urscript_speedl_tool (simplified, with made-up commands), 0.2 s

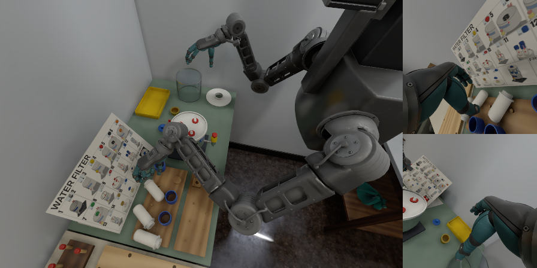R 11 524 774, -25 97 -4, -95 -25 -16, 96, tips 15 -12 123, 21 106 124, 4 106 125, -13 107 122. L -182 695 273, -5 94 -35, 89 20 41, 57, tips 15 -11 124, 23 -83 125, 6 -83 125, -10 -40 66. Base. Camera 1638, 3 82 57, 100 -3 0

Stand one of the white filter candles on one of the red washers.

right: speedl(in_tool([0.000, 0.000, 0.000, 0.00, 0.00, 0.00]), a=5)
right: rq_move(0)
right: set_thumb([0.000, 0.000, 0.000])
right: set_index([0.000, 0.000, 0.000])
right: set_middle([0.000, 0.000, 0.000])
right: set_ring([0.000, 0.000, 0.000])
left: speedl(in_tool([-0.070, -0.123, 0.151, 0.05, -0.46, -0.54]), a=5)
left: rq_move(101)
left: set_thumb([0.000, 0.000, 0.000])
left: set_index([0.000, 0.000, 0.000])
left: set_middle([0.000, 0.000, 0.000])
left: set_ring([0.000, 0.000, 0.000])
set_base([0.000, 0.000, 0.00])
